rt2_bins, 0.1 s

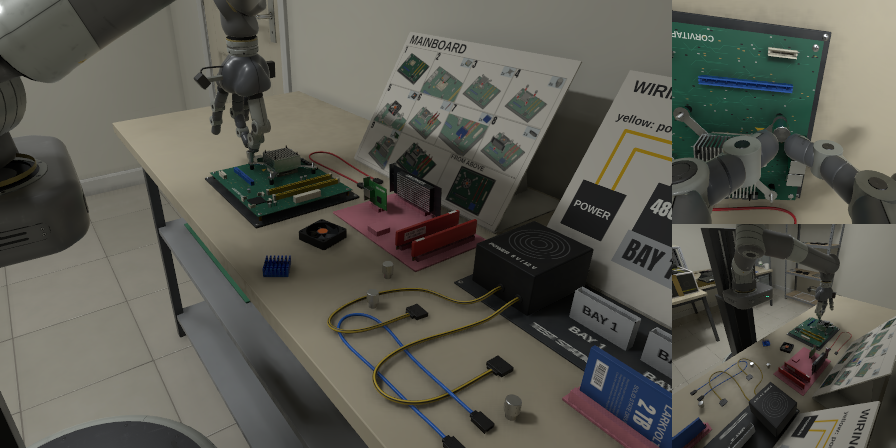R 505 223 84, 0 7 -100, -9 99 7, 4, tips 0 -17 175, 30 101 173, 0 10 176, -30 105 172. Camera 143 -760 434, 44 76 -47, 86 -51 -2

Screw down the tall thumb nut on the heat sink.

0 128 128 128 128 128 128 255 128 128 128 128 138 122 128 130 129 128 134 124
